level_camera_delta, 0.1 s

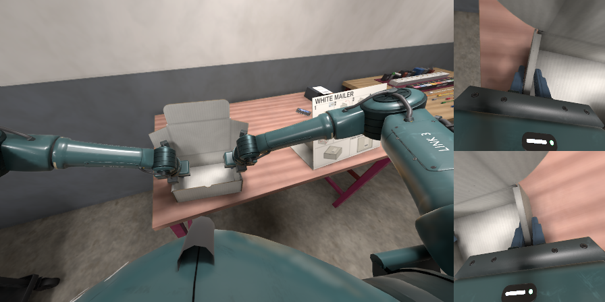R 33 488 401, -14 90 42, 98 7 18, 12. L -196 502 361, -11 91 40, 98 5 17, 20. Base. Head -8 45. Camera 529, 0 71 71, 100 0 0

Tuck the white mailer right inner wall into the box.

R501498502501500495497 L498506501503500501500
